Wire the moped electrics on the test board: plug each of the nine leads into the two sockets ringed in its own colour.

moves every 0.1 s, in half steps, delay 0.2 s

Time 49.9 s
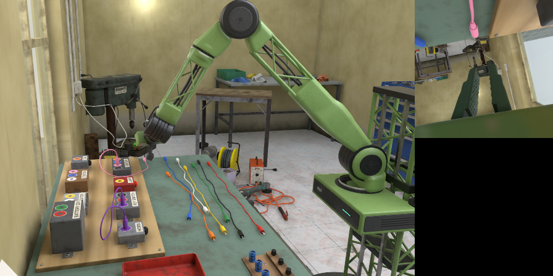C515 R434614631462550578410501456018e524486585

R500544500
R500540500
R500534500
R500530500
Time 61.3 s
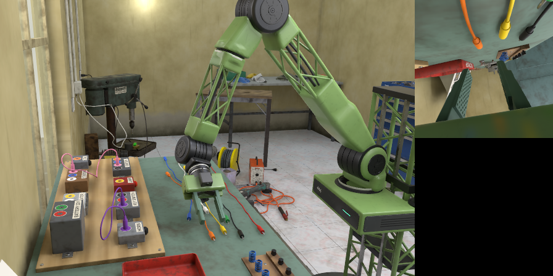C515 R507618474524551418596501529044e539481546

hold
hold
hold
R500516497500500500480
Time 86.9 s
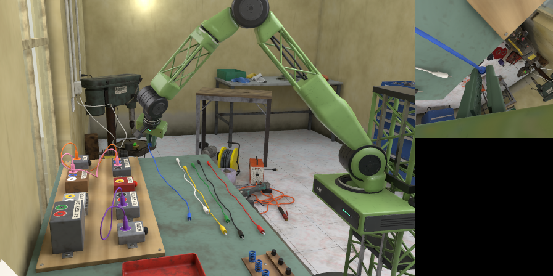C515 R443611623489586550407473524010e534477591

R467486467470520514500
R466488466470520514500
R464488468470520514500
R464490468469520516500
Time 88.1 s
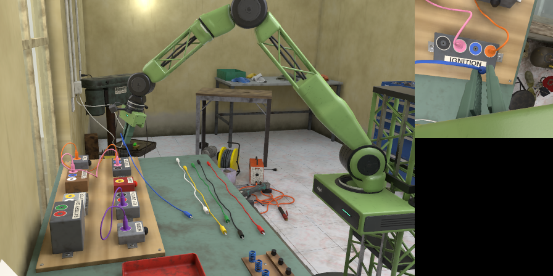C515 R420605601470595497439483578010e534477597

R480526478472520515500
R489532488474516512500
R497530495482512509500
R500526500491508505500
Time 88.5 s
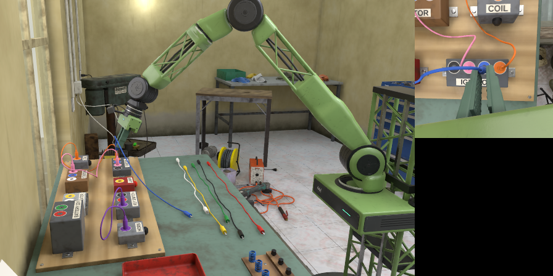C515 R414609596459589482453495588010e531480600

R500514500496504502500
R502506501
hold
hold
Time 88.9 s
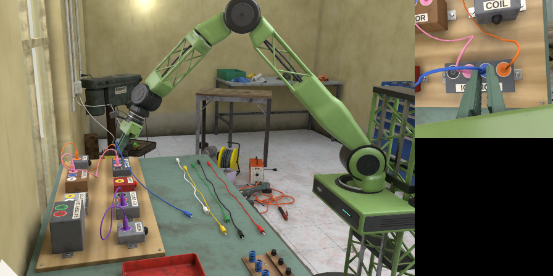C515 R414613596455587479457500590010e529482601

hold
R500508500499500502500
R498516499
R498518499
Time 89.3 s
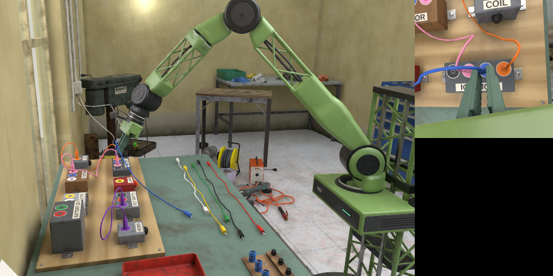C515 R414613595455587478457500590010e529482601

R500516500
R500516500
R498518499
R498520499
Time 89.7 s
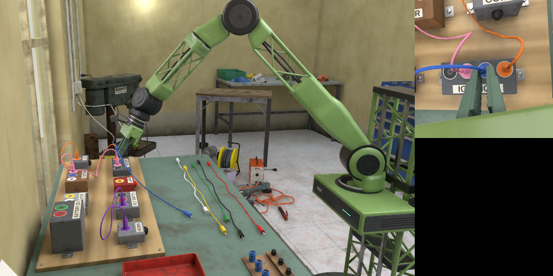C515 R414617595454586478457500590010e528483602

R496524499
R496526499
R494528498
hold
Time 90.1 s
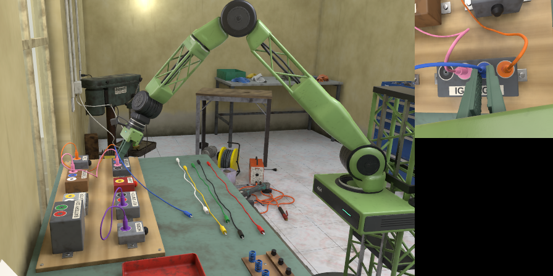C515 R414620595454586478457500590010e526485602

R497524497
R498512499
R500500500
R500498500
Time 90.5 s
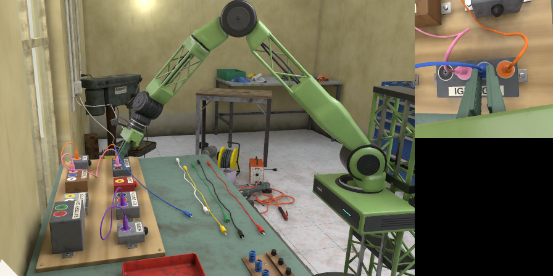C515 R414620595453586478457500590010e526485602

hold
hold
R500498500500500500511
hold
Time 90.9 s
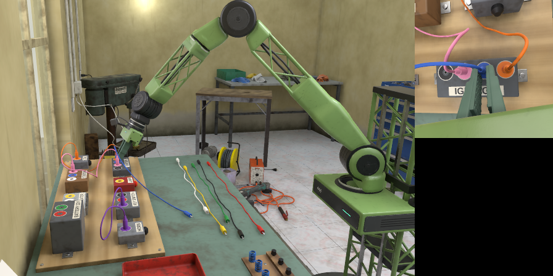C515 R414620595454586478457500590010e526485602

R500498500
hold
R503496500
R506488502
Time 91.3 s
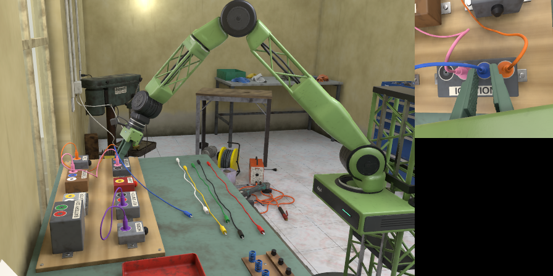C515 R414619595454586478457500590021e526485602

R513476506
R521466510500500497500
R529454506498504493500
R540446499496508486500
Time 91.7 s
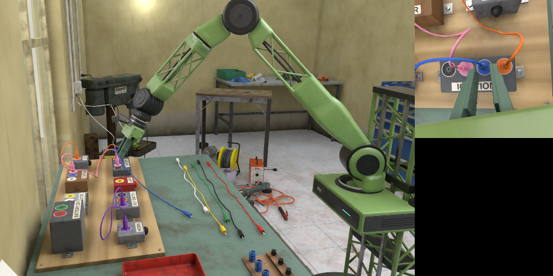C515 R416616596455586478457500590021e528483602

R549450481494512479500
R556458461495518472500
R559470445493520468500
R560476438493520468500
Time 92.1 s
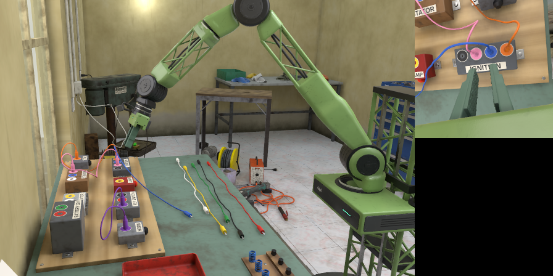C515 R425605594463590478464508593021e536475601

R558482434491520467500
R559486429493520465500
R558490428493520465500
R555492428491520467500
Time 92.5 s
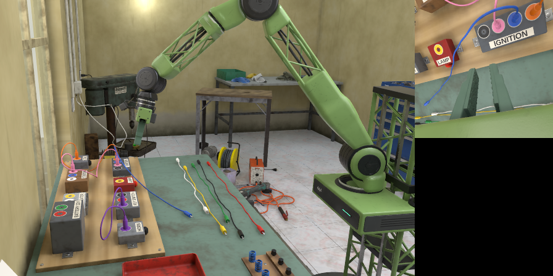C515 R438600581482596477482519597021e542471594

R553494427491520467500
R554496426491520467500
R553498424491520467500
R553498424491520467500
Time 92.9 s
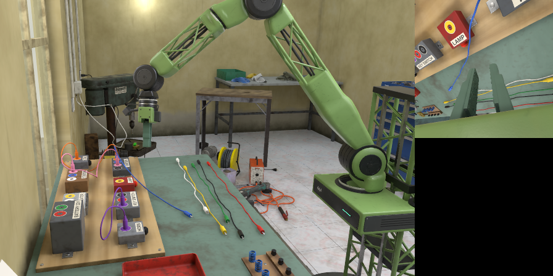C515 R450598566502596474503526596021e543470587

R551500423490520465500
R551504423489522467500
R550504425490520468500
R550504425491520467500
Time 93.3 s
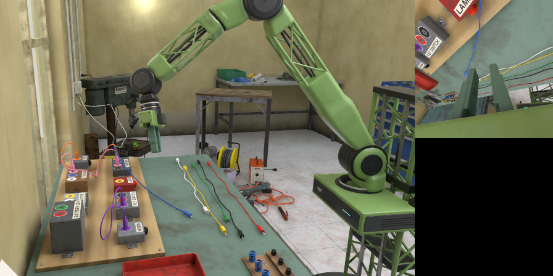C515 R461598550520592466525529593021e542471581

R549508423491520467523
R549510426491520467500
R549512426491520467500
R546516426491520467500
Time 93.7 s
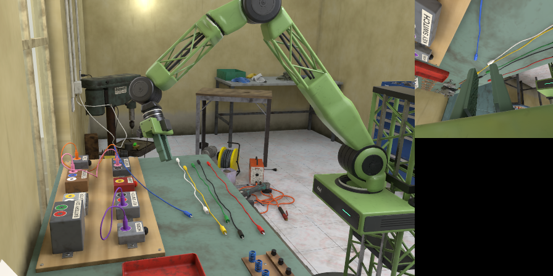C515 R472599534535583457545525586023e539474575

R545520428490520468500
R545524428490522468500
R542532431491522467500
R537540437491520467500
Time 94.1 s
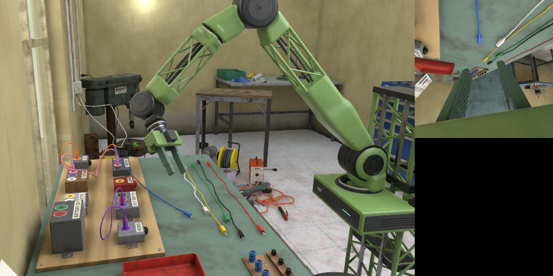C515 R482603518546570446562517576044e535478569

R530550449492518470500
R518554466492518475500
R510550482494514482500
R502540494496508489500
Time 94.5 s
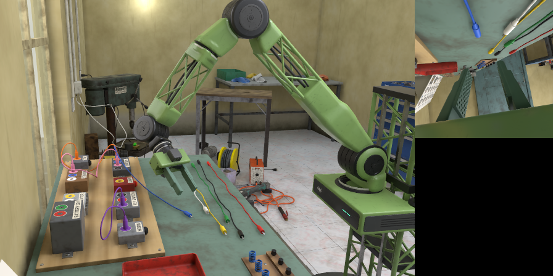C515 R490612506552555435576505565044e528485563

R500526500
R500510500500500497500
R500502500
R500500500500500500500
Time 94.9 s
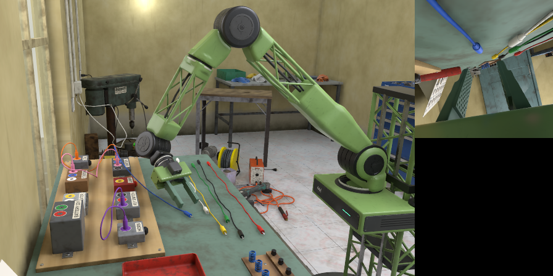C515 R490619504553550431579501561044e522492562

hold
R500510500500500500480
R501528498500498500500
R501536498
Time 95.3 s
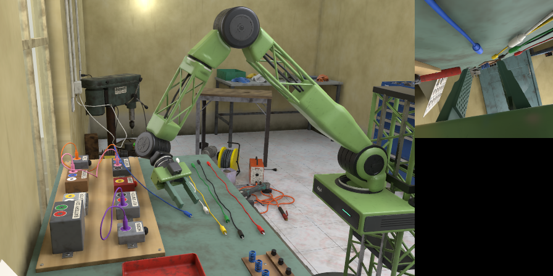C515 R490620504553550431579500561044e521493562

R501534498
R500526500
R500516500
R500504500
